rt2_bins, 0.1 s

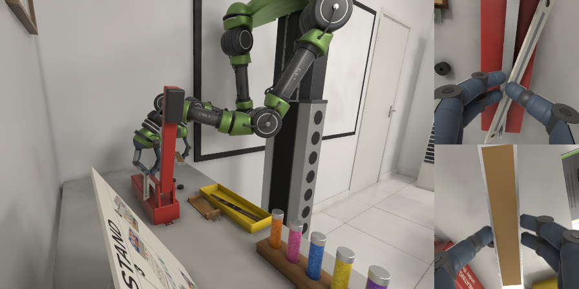R 400 -212 898, -1 0 -100, -97 26 1, 27, tips 0 -22 145, 12 22 146, -12 21 146. L 576 -53 907, -1 0 -100, 100 0 -1, 0, tips 0 7 142, 12 -10 145, -12 -11 145. Base. Camera 764 662 1176, -53 -81 -23, -84 54 2

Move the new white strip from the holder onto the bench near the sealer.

0 128 128 128 128 128 128 231 128 128 128 128 128 128 128 128 128 128 128 127 128 128 128 248 128 138 132 128 124 129 128 123 130 128 128 128
